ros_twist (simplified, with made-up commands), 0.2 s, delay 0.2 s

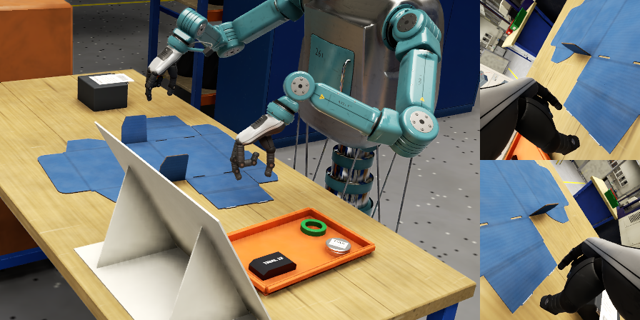R 526 -271 78, -5 -16 -99, 98 18 -7, 36, tips 15 12 124, 16 82 125, 6 44 74. L 547 286 77, -4 16 -99, -97 25 8, 35, tips 15 -12 124, 15 -81 125, 6 -44 74. Base. Camera 1393 1544 765, -49 -77 -40, -86 50 9

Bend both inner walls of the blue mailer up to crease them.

right_twist: {linear: {x: 0.000, y: 0.000, z: 0.000}, angular: {x: 0.00, y: 0.00, z: 0.00}}
right_gripper: {position: 0.036}
right_thumb: {thumb_x: 0.000, thumb_y: 0.000, thumb_z: 0.000}
right_index: {index_x: 0.000, index_y: 0.000, index_z: 0.000}
right_middle: {middle_x: 0.000, middle_y: 0.000, middle_z: 0.000}
left_twist: {linear: {x: -0.001, y: 0.003, z: 0.001}, angular: {x: 0.03, y: -0.02, z: 0.02}}
left_gripper: {position: 0.035}
left_thumb: {thumb_x: 0.000, thumb_y: 0.000, thumb_z: 0.000}
left_index: {index_x: 0.000, index_y: 0.000, index_z: 0.000}
left_middle: {middle_x: 0.000, middle_y: 0.000, middle_z: 0.000}
cmd_vel: {linear: {x: 0.000, y: 0.000}, angular: {z: 0.00}}
